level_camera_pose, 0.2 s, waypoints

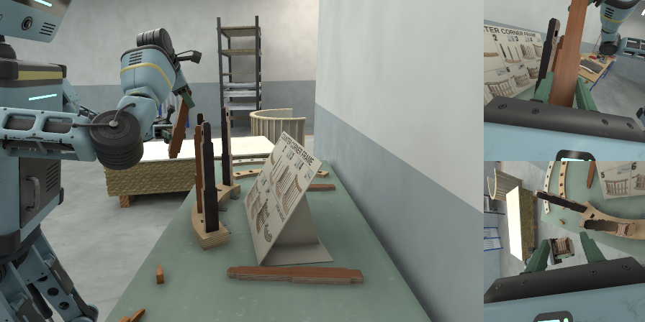R -171 71 996, 24 69 68, 36 58 -73, 56. L -235 210 1085, 48 1 -88, -88 -7 -48, 39. Base. Camera 471, -1 27 96, 100 2 0
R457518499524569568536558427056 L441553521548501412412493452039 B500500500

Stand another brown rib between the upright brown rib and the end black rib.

R457518499524569568536558427016 L441552521548501412412493452029 B500501500
